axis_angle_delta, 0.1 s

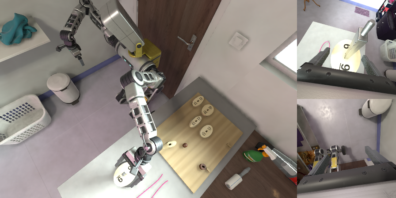R 327 -332 962, 0 0 -100, 0 -100 0, 110. L 517 516 1106, 71 2 -71, 2 -100 0, 99. Base. Camera 477 542 1827, -35 -30 -89, -75 66 8

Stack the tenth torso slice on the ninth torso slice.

right position: 0.0 0.0 0.0
left position: -0.6 0.0 0.7; rotation: -0.54 0.80 -0.27 0.1
base: 0.0 0.0 0.0
